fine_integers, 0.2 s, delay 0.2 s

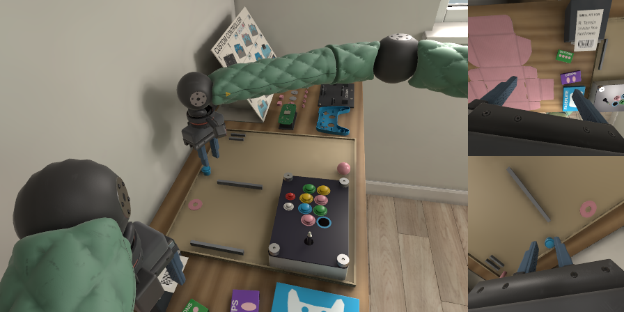R 978 -38 878, -1 0 -100, 16 99 0, 32. L 742 394 1043, 0 0 -100, 0 -100 0, 110. Base. Camera 514 461 1447, 46 -61 -65, -84 -52 -11
97825,-3844,87757,-2541,-31224,-47,3171,74185,39381,104284,31412,11,-33,11000,0,0,0

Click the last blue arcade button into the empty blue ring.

100243,-3773,86117,-139,-31425,-55,3171,74158,39365,104303,31407,7,-45,11000,10,4,1
